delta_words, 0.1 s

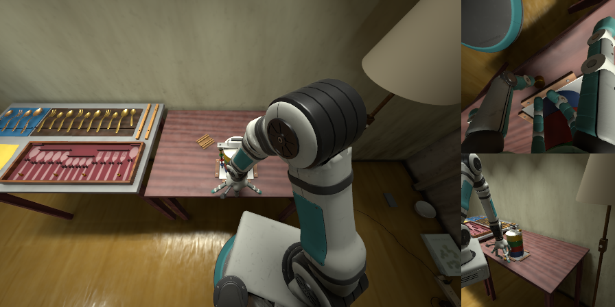R 29 801 327, 0 99 11, 2 -11 99, 32, tips 0 -24 146, 111 -36 131, 14 20 146, -14 20 146, -113 -36 129. Base. Camera 847, 0 84 54, 100 0 0

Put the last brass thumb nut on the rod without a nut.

R left 1 down 3 away 1 close 1i503499497m500500500r500500500l501499500
